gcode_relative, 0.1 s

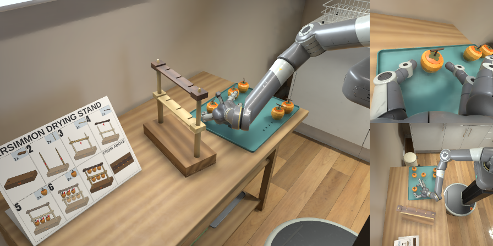R 681 99 837, 83 -36 -43, -28 -93 24, 71, tips 0 -48 176, 30 123 159, 0 46 178, -30 124 157. Camera -125 995 1622, 61 -54 -58, -66 -75 1

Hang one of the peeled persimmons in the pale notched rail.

G91 G1 X0.0 Y0.0 Z0.0 A0.0 B0.0 C0.0 S70.9
